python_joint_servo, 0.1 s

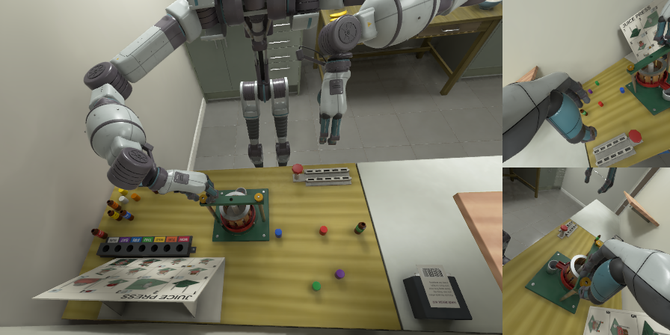R joints 84 47 -78 82 113 -73 -62, 709 -201 239, -1 0 -100, -3 100 0, 21, tips 21 36 153, 34 76 155, 9 79 154. L joints 114 64 -103 133 62 -74 74, 549 206 351, 1 0 -100, -100 1 -1, 59, tips 21 -18 153, 34 -98 155, 9 -98 155. Torso joints 570. Base. Camera 1045 53 899, -55 -12 -82, -2 99 -13
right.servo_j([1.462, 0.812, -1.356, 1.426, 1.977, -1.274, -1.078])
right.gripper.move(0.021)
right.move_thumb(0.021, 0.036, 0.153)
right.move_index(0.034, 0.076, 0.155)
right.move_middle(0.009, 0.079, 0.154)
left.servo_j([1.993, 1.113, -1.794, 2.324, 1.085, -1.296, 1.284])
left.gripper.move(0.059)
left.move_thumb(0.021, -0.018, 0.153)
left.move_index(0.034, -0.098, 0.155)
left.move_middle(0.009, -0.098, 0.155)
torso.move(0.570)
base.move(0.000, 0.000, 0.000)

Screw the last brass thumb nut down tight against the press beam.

right.gripper.move(0.003)
right.move_thumb(0.023, 0.051, 0.149)
right.move_index(0.033, 0.069, 0.152)
right.move_middle(0.009, 0.072, 0.152)
left.move_middle(0.009, -0.097, 0.155)
